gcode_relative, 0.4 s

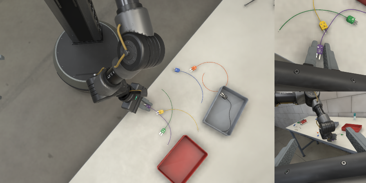R 450 -85 1195, 5 100 -7, 100 -5 0, 110. L 532 362 867, 31 60 -74, 89 -46 0, 15. Camera 665 311 1855, -20 1 -98, 9 100 -1

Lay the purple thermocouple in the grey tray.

T2 G91 G1 X0.2 Y-0.1 Z27.7 A0.0 B0.0 C0.0 S0.0
